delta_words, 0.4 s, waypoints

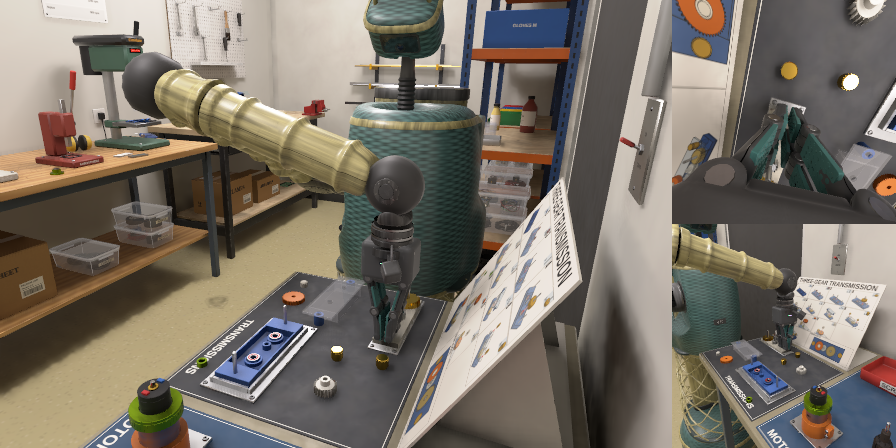R 87 393 648, 0 100 -1, -92 0 40, 5. Camera 429, 0 32 95, 100 -1 0

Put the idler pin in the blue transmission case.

R left 24 up 32 near 5 close 5
